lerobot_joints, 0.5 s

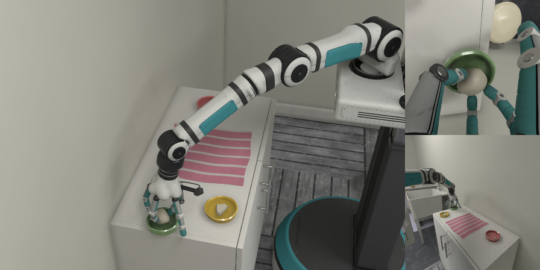R joints -43 82 34 0 52 6, 637 544 52, 15 15 -98, 78 59 21, 39, tips 0 -27 147, 98 -32 141, 16 22 147, -17 22 148, -97 -32 141. Torso joints 760. Camera 261 1506 1182, 19 -75 -63, -97 -24 -1
{"j1.pos": -43.2, "j2.pos": 81.7, "j3.pos": 33.8, "j4.pos": 0.3, "j5.pos": 52.3, "j6.pos": 5.9, "grip.pos": 24, "thumb_x.pos": 0.0, "thumb_y.pos": -27.0, "thumb_z.pos": 147.2, "index_x.pos": 98.1, "index_y.pos": -32.1, "index_z.pos": 140.5, "middle_x.pos": 16.4, "middle_y.pos": 21.6, "middle_z.pos": 147.3, "ring_x.pos": -16.9, "ring_y.pos": 22.2, "ring_z.pos": 147.7, "little_x.pos": -97.3, "little_y.pos": -31.5, "little_z.pos": 140.8, "t1.pos": 760.2}

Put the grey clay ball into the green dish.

{"j1.pos": -43.2, "j2.pos": 86.4, "j3.pos": 27.3, "j4.pos": 0.2, "j5.pos": 54.1, "j6.pos": 6.0, "grip.pos": 15, "thumb_x.pos": 0.0, "thumb_y.pos": -20.5, "thumb_z.pos": 144.8, "index_x.pos": 97.8, "index_y.pos": -31.9, "index_z.pos": 140.7, "middle_x.pos": 12.0, "middle_y.pos": 16.6, "middle_z.pos": 145.3, "ring_x.pos": -12.6, "ring_y.pos": 17.3, "ring_z.pos": 145.1, "little_x.pos": -97.6, "little_y.pos": -31.7, "little_z.pos": 140.8, "t1.pos": 760.2}
